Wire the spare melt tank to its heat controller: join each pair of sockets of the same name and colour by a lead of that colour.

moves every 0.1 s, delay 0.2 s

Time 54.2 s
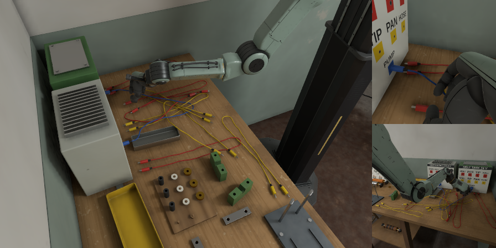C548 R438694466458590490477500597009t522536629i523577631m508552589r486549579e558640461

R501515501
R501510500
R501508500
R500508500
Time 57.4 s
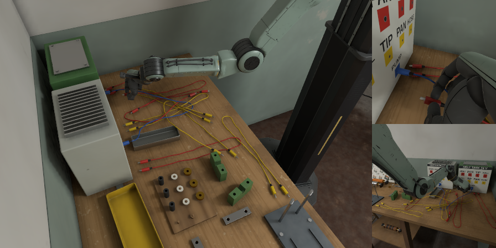C548 R436685466462592489474500597000t522542629i525566631m508554575r486551567e554637460

R498459496500498500500t502514493i502487492
R490464489500497499500t502515492i503486491
R483472483501497499500
R478483479501498499500
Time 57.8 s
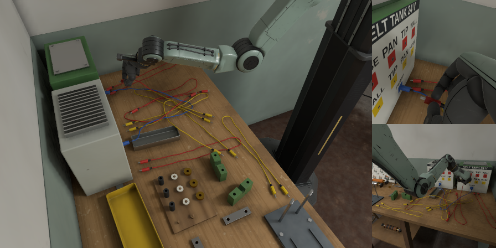C548 R436669464463592488471501596000t522542629i525566631m508554575r486551567e553637460

R479492480500498499500t501511494i502489493
R485495485t501509496i501491495
R492497491t501511495i502490494
Rt501510495i502490494
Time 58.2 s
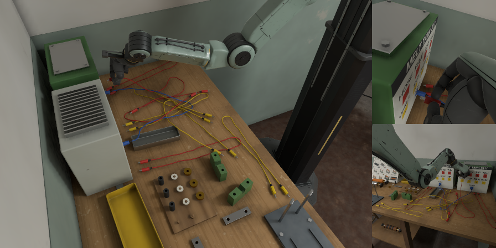C548 R427663456465593488468500595000t522542629i525566631m508554575r486551567e544629455

Rt500507497i501493496
hold
Rt501507497
hold
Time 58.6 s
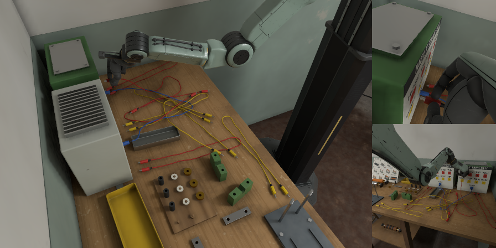C548 R426662454464593487468500595000t522542629i525567631m508554575r486551567e542627454

R500500500
hold
hold
R496500500500499499500
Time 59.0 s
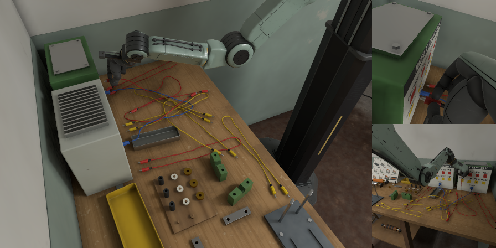C548 R426662454464593487467500595000t522542629i525567631m508554575r486551567e542627454

R493501499501498499500t501509496i502491495m500500501
R493500499
R495500498i502490494
R495499498
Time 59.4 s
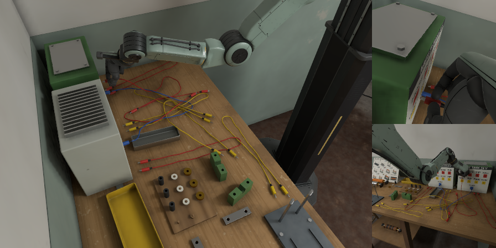C548 R424662454465593487466500594000t522542629i525567631m508554576r486551567e540626454

R496500498500500499500
R495500498
R495500497t502512494i503488493
R495500497t503514494i503487492
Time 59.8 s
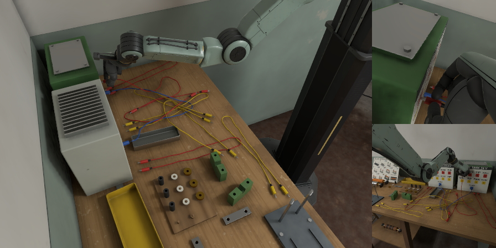C548 R422662453466593488466500594000t521542629i525567631m508554576r486551567e538624454

Rt503515492i502485490
Rt504517491i499483489
Rt506519490i499482488
Rt507519489i502481487
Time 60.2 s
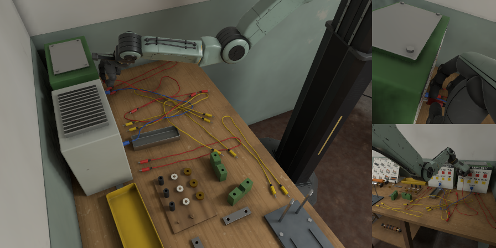C548 R421663453466593487466500594000t518543629i529566631m508554576r486551567e537623453

R499499500i503480486
hold
hold
hold
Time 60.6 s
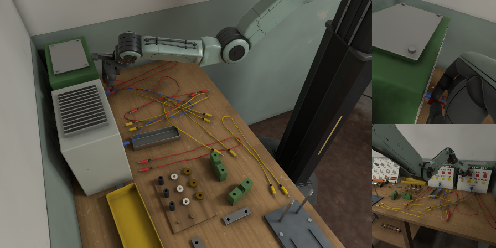C548 R421662453466593487466500594000t519543628i525567632m508554576r486551567e537623453

R499501500
R500502501
R503502502
R505501503
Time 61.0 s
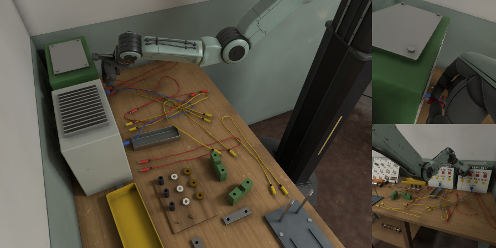C548 R421663453466593488466500594000t519543628i525567632m508554576r486551567e537623453

R504500502t505514493i503483488m500500499
Rt503510496i502486491m500501498r500501499
R501500500t503508497i502489492
hold
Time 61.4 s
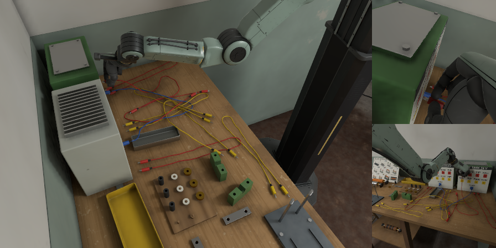C548 R422663454466593487466500594000t522543628i525567632m508554576r486552567e539624454

Ri501490493m500500501
hold
R500499500
R500498500500498499500
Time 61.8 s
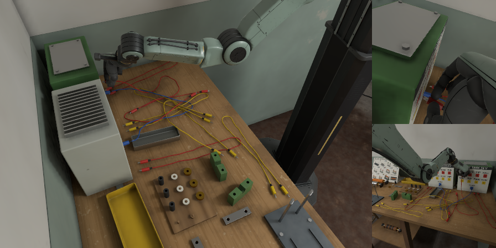C548 R422663454466593487466500594000t522542629i525566631m508555575r486552566e539625454

R500497499501497498500
R500496499501496498500
R500496499501496497500
R500497499501496497500
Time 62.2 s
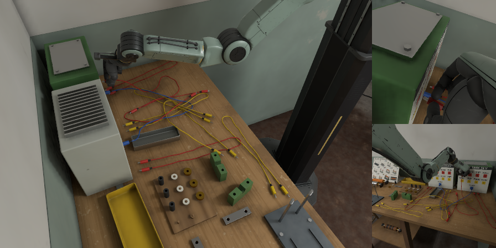C548 R423662454468594487463500593000t522542629i525566631m508555575r486552566e538624454

R499497499501496498500
R497498498501497499500
R495498498
R494499497
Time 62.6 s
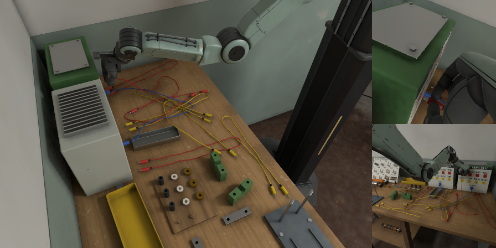C548 R422661453473595487457500590000t522542629i525566631m508555575r486552566e537623454

R494500497
R495500497t502511495i502488493r500499501
Rt502513494i503486491
Rt503515493i504485490
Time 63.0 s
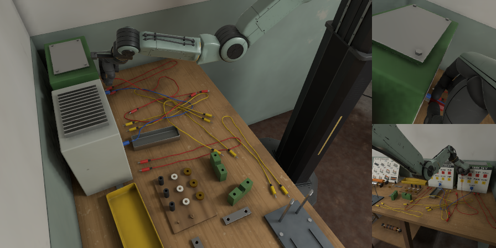C548 R421661452473595487457500590000t522542629i525567631m508555575r486552566e536621454

Rt504517492i504483488
Rt504519491i505481487
Rt504520490i505480486
Ri505480485
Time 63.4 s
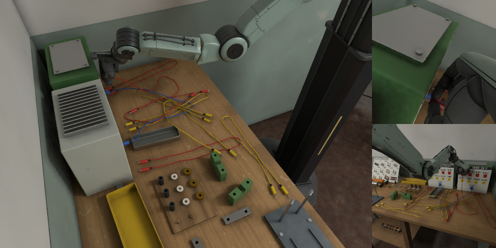C548 R421661452473595487457500590000t521542629i525567631m508555575r486551567e536621454

R497501499t504520489i505479484
R496501499
hold
R495499498
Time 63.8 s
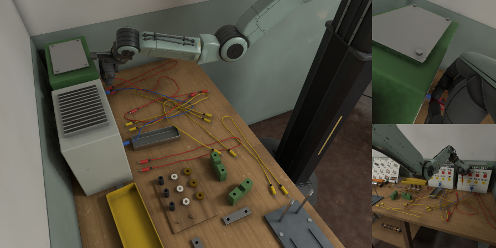C548 R420661452473595487457500590000t521543628i524567632m508555575r486551567e536621454

R495499497
R495499496
hold
R495500497
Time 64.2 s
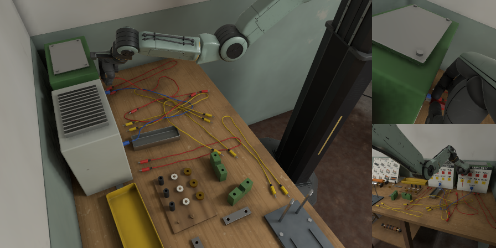C548 R420661452473595487457500590000t520543628i524567632m508555575r486551567e535621453

hold
hold
R497500499
R500500500
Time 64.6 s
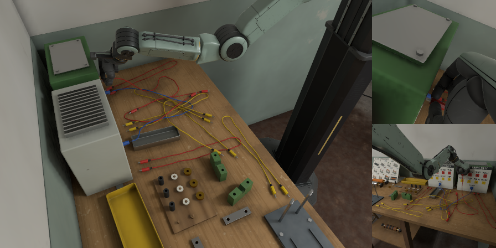C548 R420661452473595487457500590000t520543628i524567632m508555575r486551567e535621453

R503501502
R506501503500500499500
R505500502t504518492i505480485
R502499501t503514494i504483488m500500499r500501499
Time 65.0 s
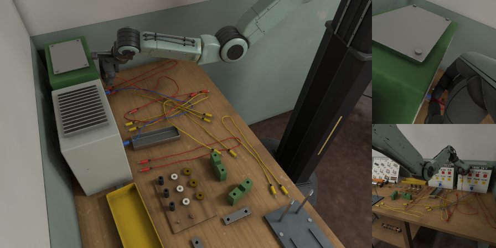C548 R421661453473595487456500590000t522543628i525567632m508555575r486551567e536622454

Rt502509497i503487491
R500500500t502508498i503488492
hold
Rt501508497m500500501r500500501
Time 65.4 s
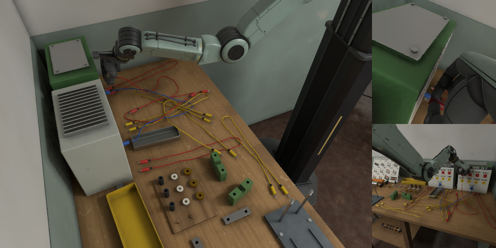C548 R422661453473595487457500590000t522542629i526567632m508555574r486552566e537623454

hold
hold
hold
hold
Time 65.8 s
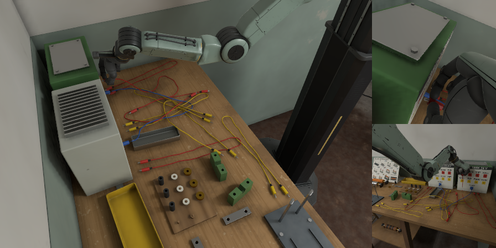C548 R422661453473595487457500590000t522542630i528566631m508555575r486552567e537623454

hold
hold
Rt501510495r500499500
hold
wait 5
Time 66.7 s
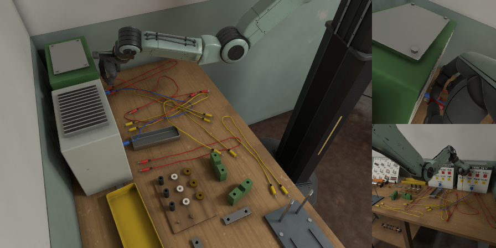C548 R422661453473595487457500590000t522542630i528566631m508555575r486552567e537623454

R500501500500503499500
R499503500501506497500t502509496
R499503500502508496500
R500504500502508496500
R498503499501506497500
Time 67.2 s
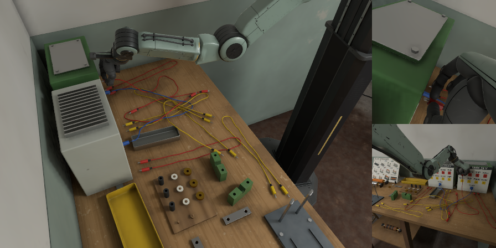C548 R422662453475596489462501593000t522542630i528566631m508555575r486552567e535621453

R496501498500503498500
R495500498500501499500
R495499497
R496499497t503512495i499488492
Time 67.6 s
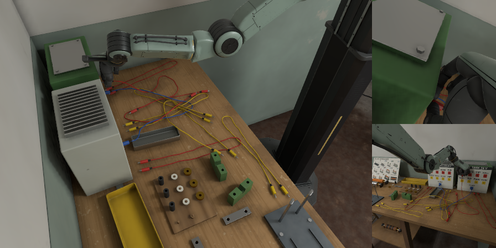C548 R421663453478597492469501595000t522542630i528566631m508555575r486552567e530615451

Rt504514493i500486490
Rt504516492i502485490
Rt505518491i504483489
Rt504520490i504482487
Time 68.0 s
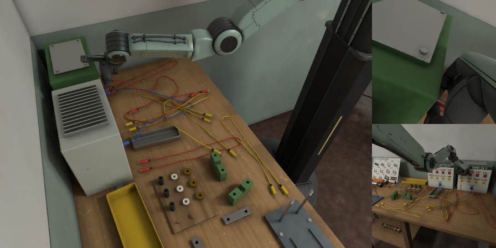C548 R421662452478597493470501595000t522542629i525566631m508555575r486552567e529613450

Rt504521489i504481486
R499500500
R500500500
R503500501
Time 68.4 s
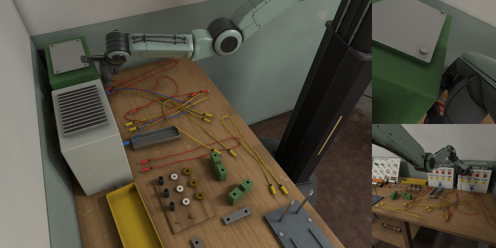C548 R421662453478597492470501595000t522542629i525566631m508555575r486552567e529613450

R506500502
R505500502t504518490i503482487
Rt503514493i502486490m500500499r500501499
Rt503510495i502490493
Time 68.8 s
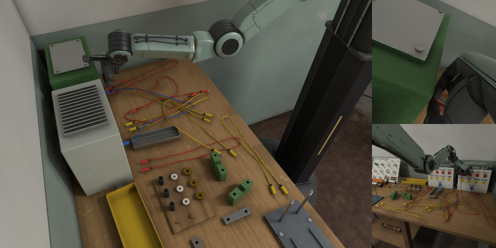C548 R422663453478597492469501595000t522542629i525566631m508555575r486552567e531615451

R500500500t502509496
Ri499490493
Rm500500501r500499501
hold
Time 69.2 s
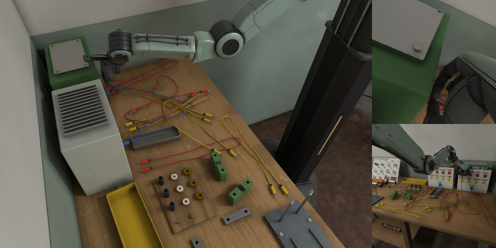C548 R422662453478597492469501595000t523542629i527566631m508555574r486552566e531616451

hold
R505500502
R511500505t502507497i502492495
R520500509t502506497i502493495
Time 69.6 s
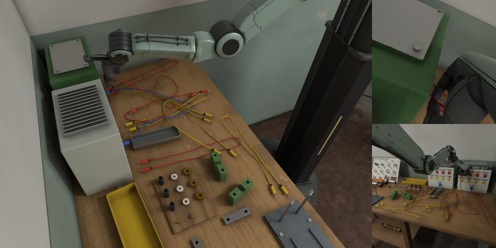C548 R423662453478597492469501595000t523542629i525566631m508555575r486552567e531616451

R527500513t501505498i501494496
R533508517499500502500
R532520519499499504500t501506498i501493496
R517536517499498505500t501507497
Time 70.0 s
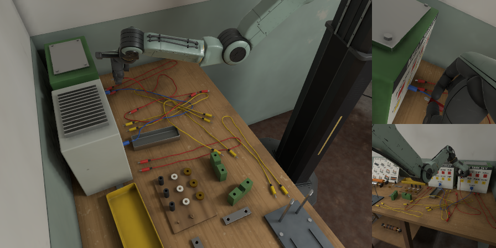C548 R432663458477597492469501595000t523541629i525566631m508555575r486552567e538624454

R501547512498498507500
R494553507497497509500i502492495
R493553505497497509500t501508497i502491495
R496546504498498508500
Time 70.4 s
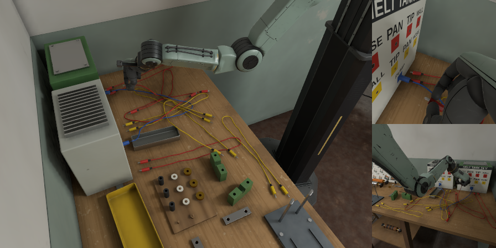C548 R437679464469594488466500594000t523541629i525566631m508555575r486552567e552636459

R499538502498498506500i501492495
R500528501
R500520501499500502500
R499512500
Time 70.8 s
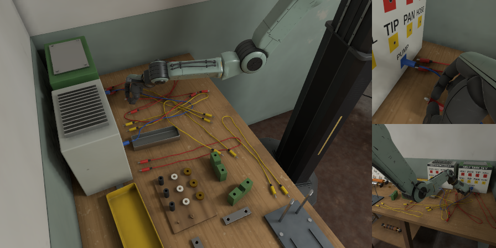C548 R436698465461590484463500593000t523541629i525566631m508555575r486552567e557640462

R500508500500500500500t500506497i501494497
Rt499504498i500496498m500499501
Rm500499502r500500501
Rt500505498i501495498
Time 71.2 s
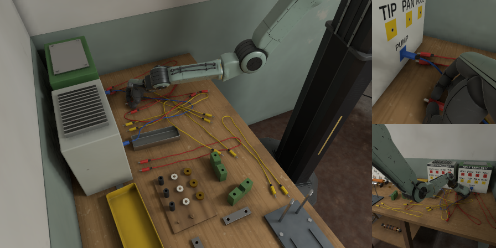C548 R435703466459590484463500593000t523541629i525567631m508555575r486552567e557640462

Rt500506497i501494497
Rm500500499
Rt500504498i500498498m500499502r500499502
Rt500499499i500504499m500500507r500499506
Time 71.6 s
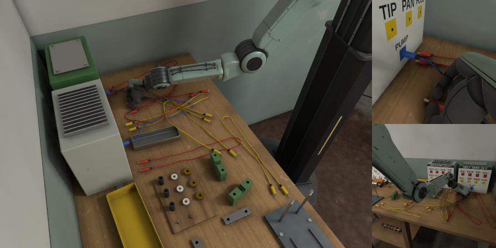C548 R435703466459590484463500593000t523541629i525567631m508554577r486552568e557640462

Rt499496500i499508499m500500507r500497511
R500501500i499508500m500500506r500497508
Rr500499505
Rm499499506r500500502
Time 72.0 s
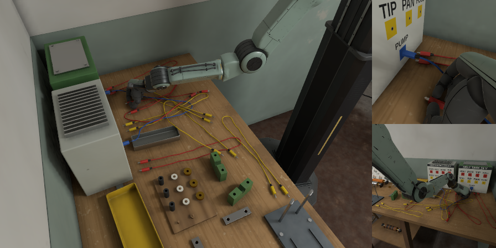C548 R435703466460590484463500593004t522539628i524572630m508553583r486549577e557640462

Rt500499500
Rm500500503
hold
hold
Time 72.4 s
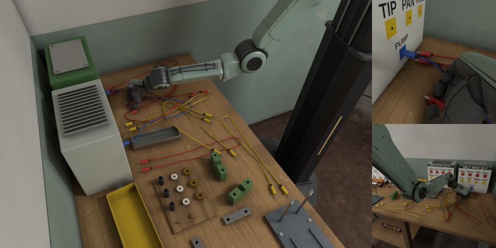C548 R435703466460590484463500593008t522537629i524576631m508552589r486548580e557640462

R500500500500501500500
R501500500500502500500r501500500
R502500500500503500500
R502500500500503500500
R502500500500503500500
R502500500500503500500r499500500
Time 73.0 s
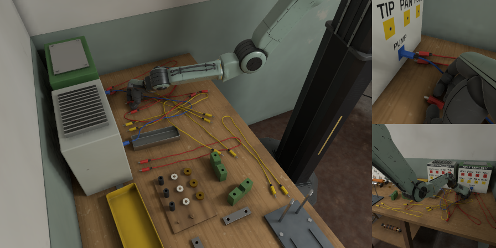C548 R436703466459590485466500594008t522537629i524576631m508552589r487548580e557639462

R502500500500503500500
R502500500500503500500
R502500500500503500500
R502499500500503500500
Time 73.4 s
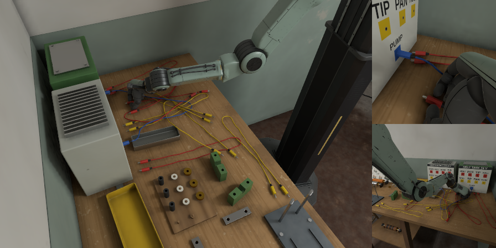C548 R437703466458590487470500595008t522537629i524576631m508552589r486548580e557639461

R501499500500503500500
R501500500500503500500
R502500500500503500500
R502500500500503500500
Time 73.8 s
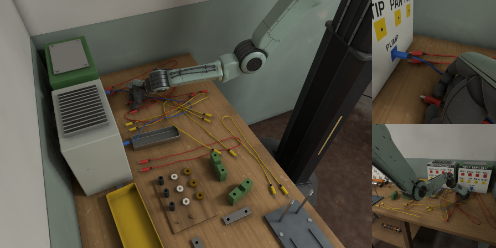C548 R437703466458590489474500597008t522537629i524576631m508552589r486548580e556639460

R501501500
R501503500500501500500
hold
hold
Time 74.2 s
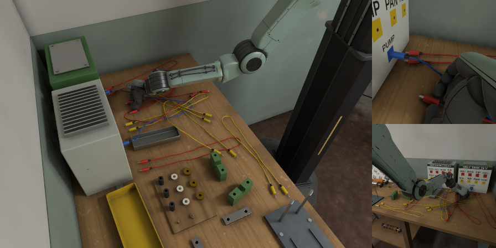C548 R438703466457590490478500598008t522537629i524576631m508552589r486548580e556639460

Rt500501500i500498500
Rt500504500i501495500
hold
Ri501495500
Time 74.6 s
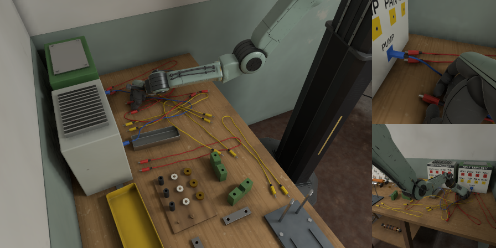C548 R438703466457590490479500598008t522537628i524576631m508552589r486548580e556638460

Ri500495500
Rt499502500i500495500
Rt500499500i500498499
Rt500504498i501495497m500500498r500500498
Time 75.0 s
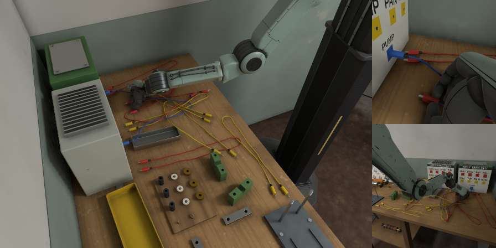C548 R438703466457590490479500598001t523541628i525570631m508552589r486548580e556638460

Rt501508497i502492496m500499496r500500496
Rt501509497i502491496
Rm500500496r500500496
Rm500500496r500500497
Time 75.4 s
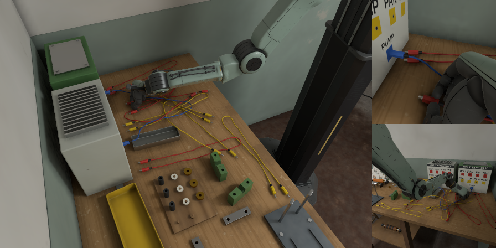C548 R438704466457590491479500598000t523541628i525567630m508552588r486548578e556638460

Rt500509497i501491496m500500496r500500497
Rm500500496r500501497
hold
R500500500t501511495i502489494m500500496r500501497
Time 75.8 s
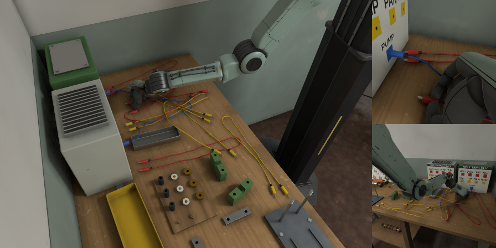C548 R438703466457590491479500598000t523542628i525567631m508552582r486548573e556638460

R500493500t502514493i503486492m500501497r500501497
R500483500t501513494i502487493m500501497
R501469500500498500500t501509496i502491495m500501498r500501498
R502460501501497500500t501507497i502493496m500501498r500502498
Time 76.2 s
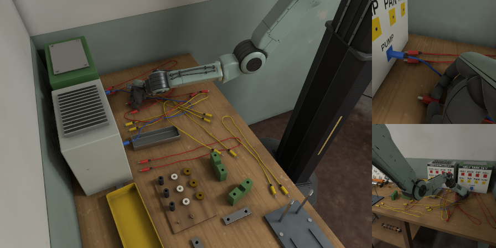C548 R438702466457590491479500598000t522542628i525567631m508552578r486550570e556639460

R503456501501497499500t501508497i502492496
R502455500500497499500t501510496i501491495m500501500
R500455499500497499500t501511495i501489494
R497456497500497499500t502513494i502488493
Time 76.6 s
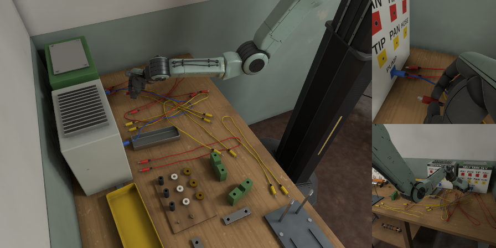C548 R439686466458590490475499597000t522542629i525567631m508554575r486552567e559640461

R489463491500497499500t502514493i503487492
R481472484t502515492i503485491
R475483480500498499500
R473491479500497499500t502511495i500489494
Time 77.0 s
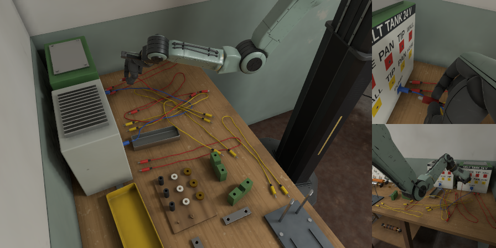C548 R438667464459591488471500596000t522542629i525567631m508554576r486552567e555638460

R479496484t502509496i500491495
R487497489t502511495i500489494
R495499495t502510495i501490495
R499499499t501507496i501493496m500500499
